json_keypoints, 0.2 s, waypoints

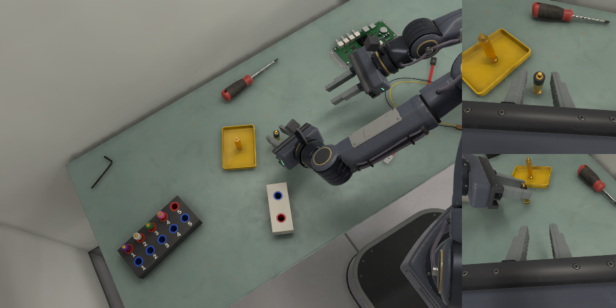R 539 112 107, 23 80 -55, 96 -27 0, 30. L 546 275 51, 80 12 -58, 15 -99 0, 34. Camera 157 481 966, 41 -8 -91, -50 -86 -15
{"right": {"points": [511.3, 15.9, 173.3, 514.8, 118.9, 106.9, 562.6, 105.4, 107.0]}, "left": {"points": [449.6, 260.8, 120.9, 550.1, 248.9, 51.0, 542.1, 302.0, 51.1]}}

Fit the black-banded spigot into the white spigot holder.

{"right": {"points": [510.9, 26.0, 172.7, 514.3, 128.9, 106.3, 562.1, 115.4, 106.4]}, "left": {"points": [436.3, 264.4, 152.5, 539.0, 232.0, 82.5, 526.8, 322.9, 82.6]}}
